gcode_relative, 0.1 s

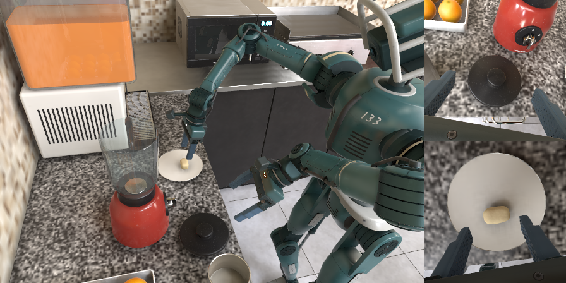R 513 -270 83, 21 2 -98, 7 -100 -1, 63. L 444 70 186, 70 -13 -70, -17 -98 1, 100. Camera 680 582 832, -23 -74 -63, -97 25 6

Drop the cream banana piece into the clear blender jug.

T1 G91 G1 X2.9 Y-0.1 Z-10.9 A-0.1 B0.2 C-0.4 S62.6
